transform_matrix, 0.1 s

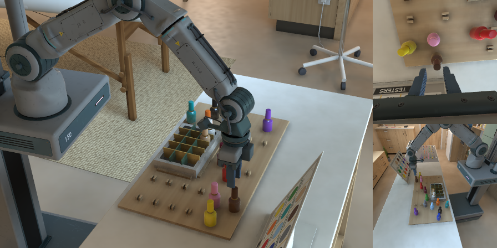R 649 -73 124, 0 0 -100, 10 100 0, 32. Base. Camera 897 -1148 1043, -27 78 -56, 95 31 -3
matrix: -0.995 0.099 -0.001 0.649 0.099 0.995 -0.004 -0.073 0.001 -0.004 -1.000 0.124; gripper: 0.032
base: 0.000 0.000 0.000

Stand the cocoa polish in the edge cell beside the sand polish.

matrix: -0.995 0.099 0.002 0.649 0.099 0.995 -0.006 -0.073 -0.003 -0.006 -1.000 0.115
base: 0.000 0.000 0.001
